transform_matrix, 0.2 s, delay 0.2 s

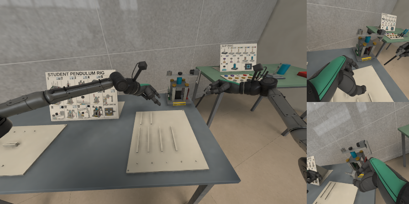R 717 -224 936, -9 88 -46, 99 13 5, 1, tips 15 35 124, 16 58 125, 7 45 63, -10 43 56, -22 42 51. L 639 37 923, -3 -70 -71, -99 -7 10, 39, tips 15 -9 125, 15 -84 126, 6 -44 74, -10 -40 66, -22 -39 59. Base. Head 6 21. Camera 202 10 1211, 82 10 -57, 10 -99 -3
right matrix: -0.105 0.990 -0.092 0.717 0.451 0.130 0.883 -0.224 0.887 0.051 -0.460 0.936; gripper: 0.001; thumb: 0.015 0.035 0.124; index: 0.016 0.058 0.125; middle: 0.007 0.045 0.063; ring: -0.010 0.043 0.056; little: -0.022 0.042 0.051
left matrix: 0.116 -0.993 -0.026 0.639 -0.712 -0.065 -0.699 0.037 0.692 0.099 -0.715 0.923; gripper: 0.039; thumb: 0.015 -0.009 0.125; index: 0.015 -0.084 0.126; middle: 0.006 -0.044 0.074; ring: -0.010 -0.040 0.066; little: -0.022 -0.039 0.059
base: 0.000 0.000 0.000
head: 0.107 0.362

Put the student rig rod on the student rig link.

right matrix: -0.112 0.983 -0.146 0.695 0.197 0.166 0.966 -0.189 0.974 0.079 -0.212 0.974; gripper: 0.000; thumb: 0.019 0.059 0.114; index: 0.020 0.035 0.115; ring: -0.011 0.044 0.055; little: -0.021 0.041 0.051
left matrix: 0.238 -0.971 -0.009 0.627 -0.503 -0.115 -0.857 0.050 0.831 0.208 -0.516 0.956; gripper: 0.040; little: -0.021 -0.039 0.059
